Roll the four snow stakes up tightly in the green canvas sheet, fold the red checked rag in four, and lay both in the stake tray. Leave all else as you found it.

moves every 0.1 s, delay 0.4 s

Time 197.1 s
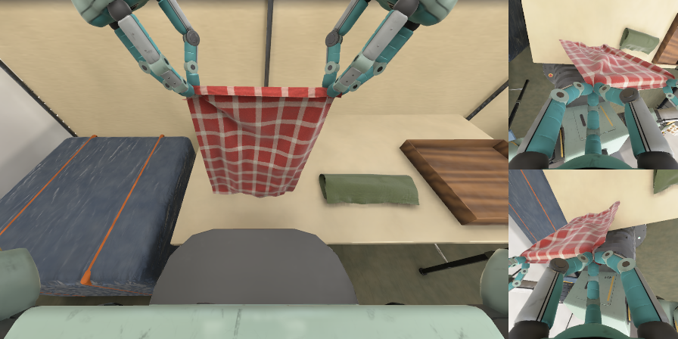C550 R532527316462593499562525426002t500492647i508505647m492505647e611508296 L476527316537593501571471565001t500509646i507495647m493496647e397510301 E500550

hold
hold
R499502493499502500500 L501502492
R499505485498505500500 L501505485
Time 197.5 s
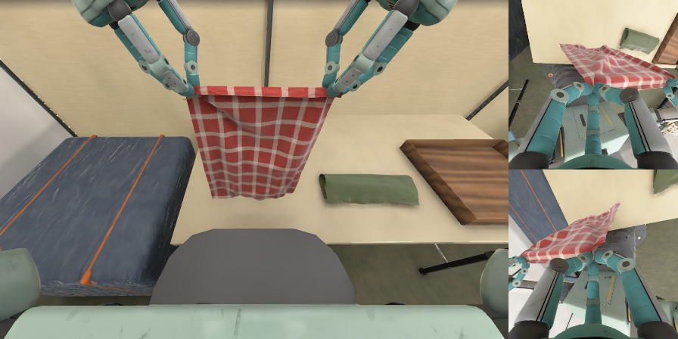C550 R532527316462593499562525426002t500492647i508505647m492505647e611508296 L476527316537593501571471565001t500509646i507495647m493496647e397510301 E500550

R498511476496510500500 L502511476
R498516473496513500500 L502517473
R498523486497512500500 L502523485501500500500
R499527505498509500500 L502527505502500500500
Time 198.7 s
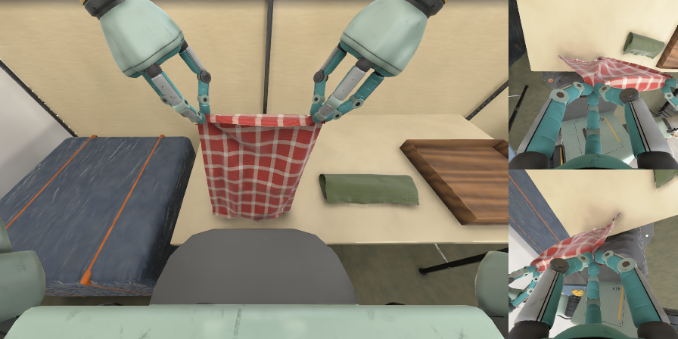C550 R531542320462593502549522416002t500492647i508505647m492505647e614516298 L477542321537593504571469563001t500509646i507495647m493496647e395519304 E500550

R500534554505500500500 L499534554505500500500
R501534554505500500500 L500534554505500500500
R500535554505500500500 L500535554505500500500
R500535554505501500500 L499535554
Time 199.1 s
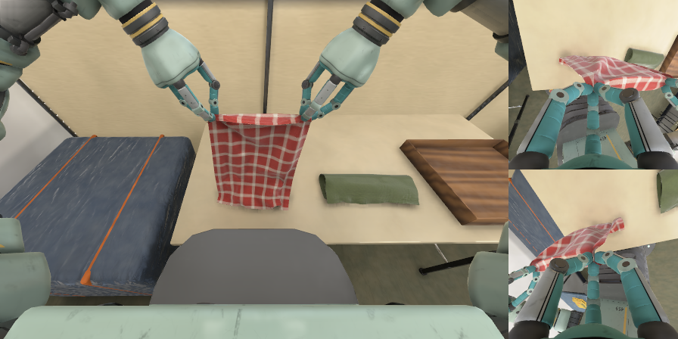C550 R531552337463593506550526417002t500492647i508505647m492505647e612522302 L477552337537592508571466562001t500509646i507495647m493496647e396525307 E500550

R500535554505501500500 L499536554504500500500
R500535553504501500500 L499535553505500500500
R501535551504500500500 L499535551
R500534549504500500500 L500534549505499500500
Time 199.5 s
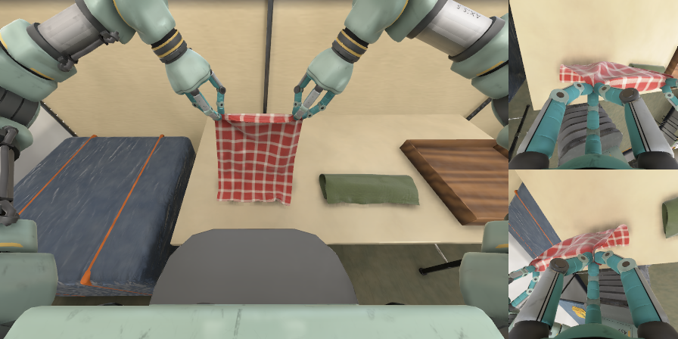C550 R531562353463592510550529418002t500492647i508505647m492505647e608527307 L477562353537592512571464560001t500509646i507495647m493496647e399531310 E500550

R500534549505500500500 L500535550504499500500
R500535550 L500535550505499500500
R500535551505500500500 L500535550504500500500
R500534549 L499534548504500500500
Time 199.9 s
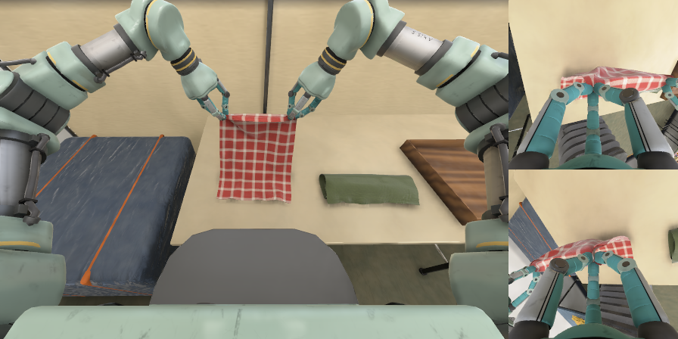C551 R531573369462592514550532419002t500492647i508505647m492505647e603533312 L477573369537592515571462559001t500509646i507495647m493496647e404536314 E500550

R500528540504500500500 L499528540504500500500
R501521530 L499521530
R501513517 L500512518
hold
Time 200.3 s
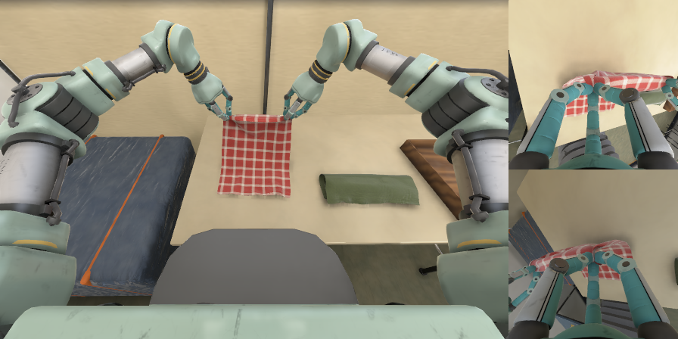C551 R531585387462591517550536421002t500492647i508505647m492505647e593541318 L477585387537591518571459557001t500509646i507495647m493496647e413543320 E500550

R500501502
R500499500501501500500
hold
hold
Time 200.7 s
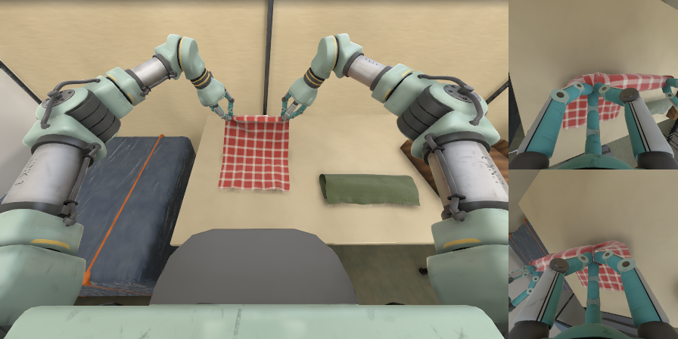C551 R532590394462591519550537422002t500492647i508505647m492505647e588543320 L477590394537590521571458557001t500509646i507495647m493496647e418546321 E500550

hold
hold
hold
L500498498
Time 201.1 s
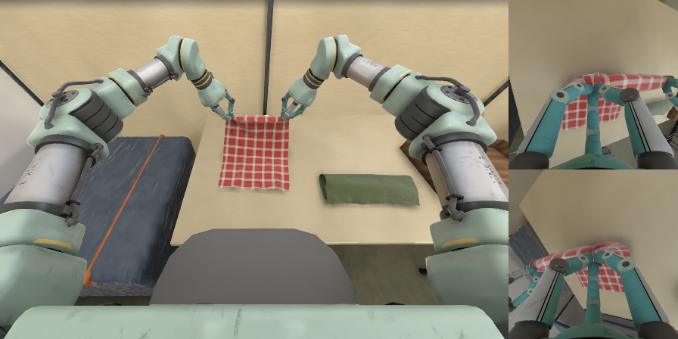C551 R532591395462590520549538422002t500492647i508505647m492505647e587544321 L477591395537590521571458556001t500509646i507495647m493496647e419546322 E500550

hold
L500498498
hold
L500498498
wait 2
R499500491500499499500 L499500492
R498502483499497499500 L499502485498501500500
R497505470499495499500 L497505473496502500500
R495507458498493499500 L496507463494503500500
R495511448497493498500 L495510453493503500500
R494513442497492498500 L495512448493503500500
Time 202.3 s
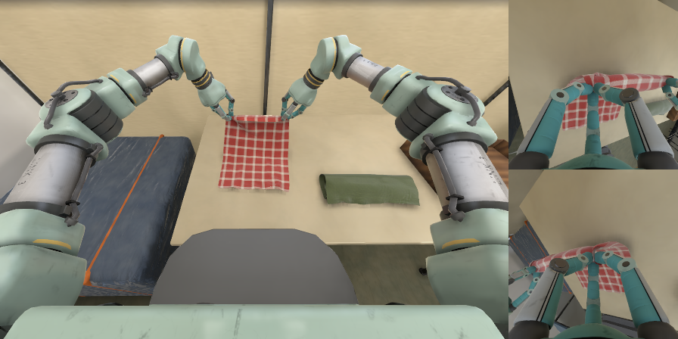C551 R532591395462590520549538422002t500492647i508505647m492505647e588544321 L477591395537590521571458556001t500509646i507495647m493496647e419546322 E500550

R495516441498494498500 L495516445
R496519442499495499500 L495519446e468520483
R497522445500497500500 L496522447499501500500e469524482
R497523447501498500500 L497523448500501500500
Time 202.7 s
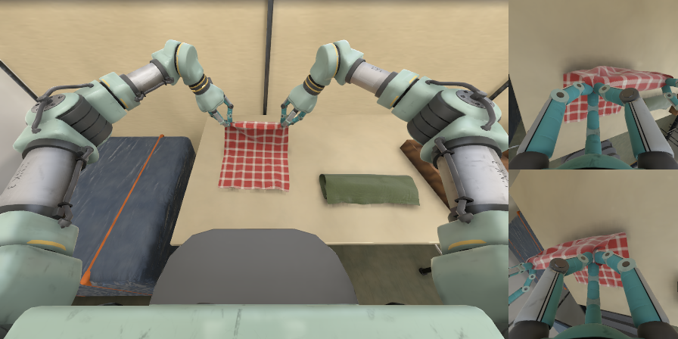C551 R530593383463591516555536424002t500492647i508505647m492505647e597545317 L476593384538591515572461557001t500509646i507495647m493496647e410548318 E500550

R497523450502499500500 L498523451501501500500
R498523453502500500500 L498523453502500500500
R498523457 L498524457
R498524459501500500500 L498524459
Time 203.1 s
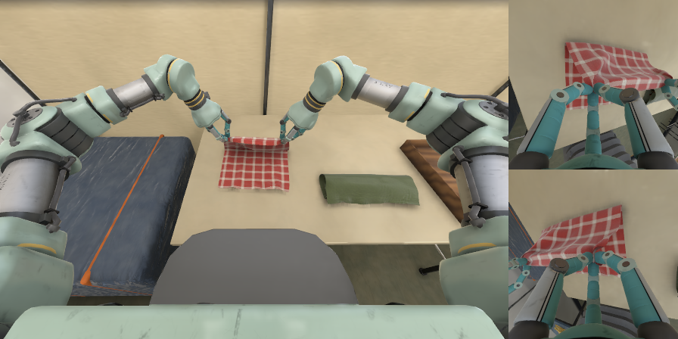C551 R529599368463592514559534427002t500492647i508505647m492505647e604548313 L475598370538592512573462557001t500509646i507495647m493496647e402553315 E500550

R498525462501500500500 L499525462501501500500
R499526464 L498525464
R499525468501500500500 L499525468
R499524473 L499524473501500500500
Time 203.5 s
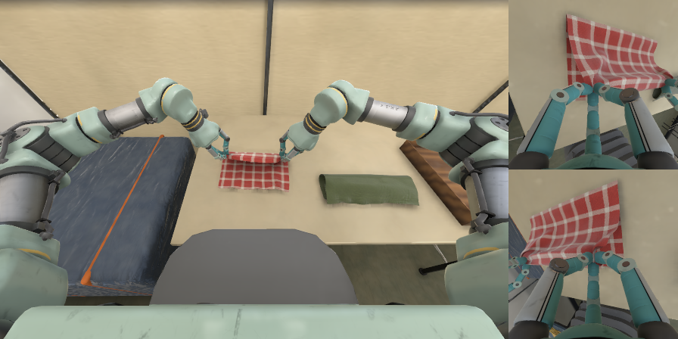C550 R528606354463592515559536428002t500492647i508505647m492505647e610553309 L474606357538592513573462556001t500509646i507495647m493496647e394559309 E500550

R499524482 L499524482
R500525491 L499524491
R500524498 L500523498
R500521502501500500500 L500521501i482511488
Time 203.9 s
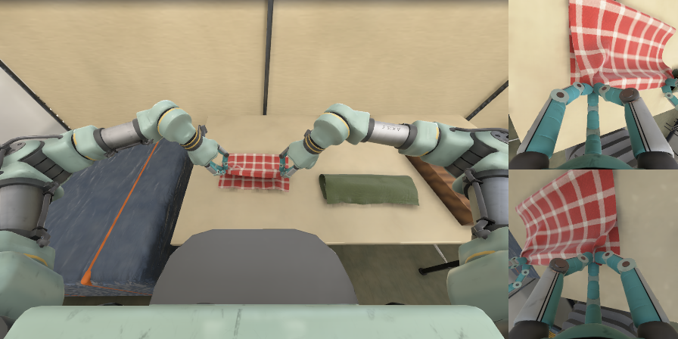C550 R528614344463592516559536428002t500492647i508505647m492505647e614558306 L474614346538592514574461555001t500509646i507495647m493496647e389564305 E500550

R500514502t500507495i490494493m509494493 L501515502t500492495i489508492m511507492
R500508501t500495498i502501497m498501497 L500509501t500504498i502500497m498499497
R500503500t500487499i510505499m490505499 Lt500512501i511495500m489494500
Rt500487501i511506501m488507501 L500501500t500513501i513494501m487493501
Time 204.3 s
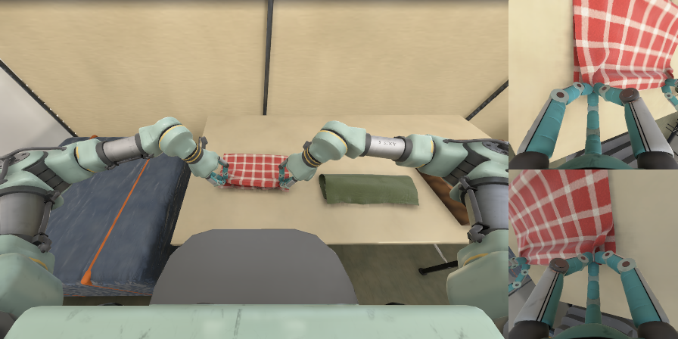C550 R528622340463592517559537428002t500492647i508505647m492505647e614564304 L473622342538591515573461555001t500509646i507495647m493496647e388570303 E500550

Rt500491501
Rm496502501 Lt500503500i504497500m495497500
Ri501501500 Li502498500m499499500
Ri501501500 L500499499
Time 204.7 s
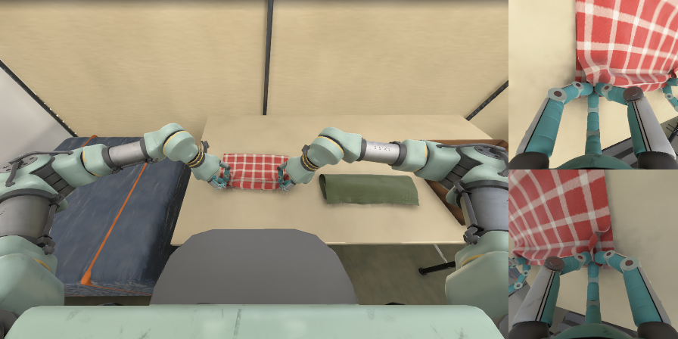C550 R528625341463591517559537428015t500483646i513507645m487507645e614565304 L473625343538591515574461555014t500517646i512493645m488493646e389571302 E500550

Rt500501500 Li501499501
hold
R500499499i501501500 Li501499502
hold
Ri501502500 Li502498501
hold
Ri501501501
R501500500
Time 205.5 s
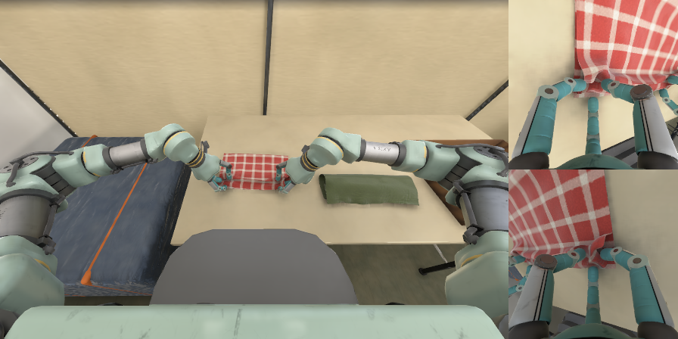C550 R528626341463591517559537429027t500478646i518511646m481511647e614565304 L473625343538591515574461555028t500522646i518490646m481489647e389571302 E500550

hold
Ri502501501 Li503498501
Li503497501
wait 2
R500499499i503502501e500497501 L500499499
R501498498 L499498499
R503495497 L497495497
R506491496 L494491496i502497502
R509485495499500500500i503502501 L491485495
R512479495498500500500i501500501 L487479496498500500500i500500501
R518471497494500500500i499499500 L481471498494500500500i498502499
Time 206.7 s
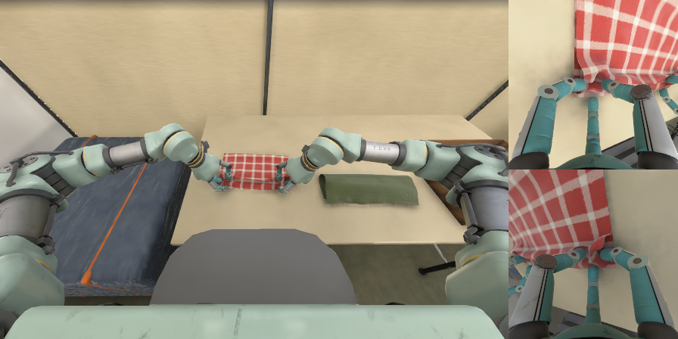C550 R528626341463591517559537429027t500478646i519511646m481511647e615564304 L473625343538591515574461555028t500522646i519489646m481489647e388571302 E500550

R524463499491500500500i498499499 L476462502490500500500
R529455503487500500500 L472455506487500500500
R530452504485500500500 L471452507485500500500
R525458504486500500500 L475458506487500500500
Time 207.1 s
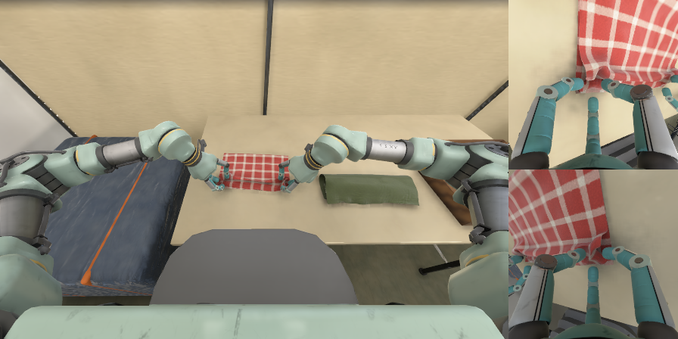C550 R530623340463592517559537428029t500478646i521512647m481511647e616562303 L471622342538591515574461555030t500522646i521487648m481489647e387569301 E500550

R519467502489500500500 L481468504490500499500
R511480501 L489480502494500499500
hold
hold
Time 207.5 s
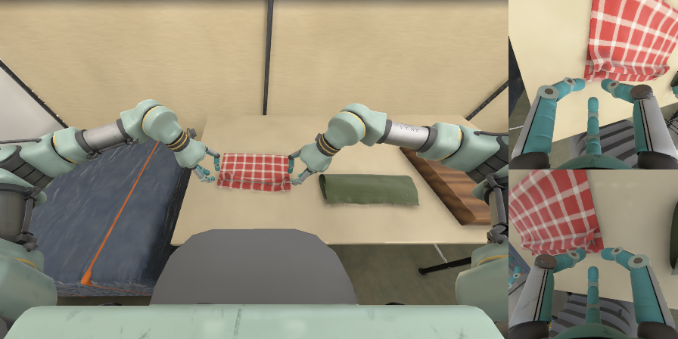C550 R539610340464593505559527424028t500478646i519511646m481511647e620553300 L463609343537593503573469560029t500522646i519488647m481489647e384559301 E500550

hold
R500498499 L500498499
hold
hold
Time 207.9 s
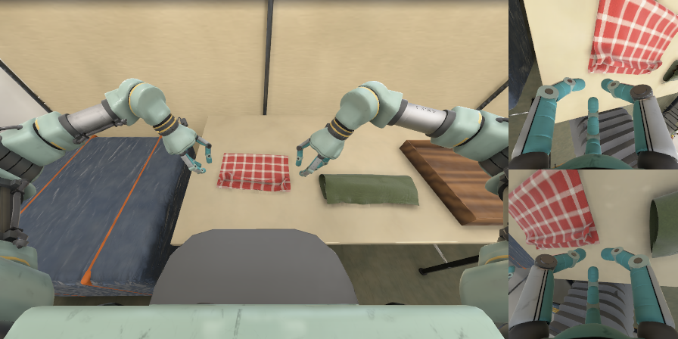C550 R543604341464593498559522422028t500478646i519511646m481511647e621550300 L459603344538592496573472562029t500522646i519488647m481489647e383556300 E500550

hold
R497500501500499500500t500492500i507504500m493504500 L502500498499496501500t500508500i507497499m493496500
R494500503500498499500 L505500498498492502500
R489502507501497497500 L510502497497484503500
R484503511501496495500 L515503496496476504500
R480504514502495494500t500499500 L519504494495470505500
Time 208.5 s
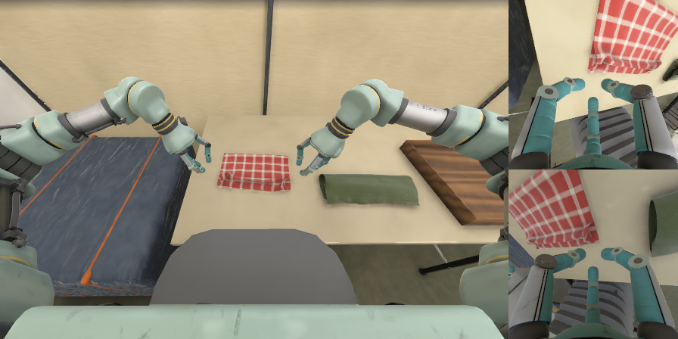C550 R543603341464593498559521422028t500478646i519511646m481511647e621550300 L459603344538592496573473562029t500522646i519488647m481489647e383556301 E500550

R478505515501494493500 L521504494494466505500
R477505516502494493500 L522504494494465505500
R477505516502494493500 L523505494493464505500
R477505516502494493500 L523505494494464505500
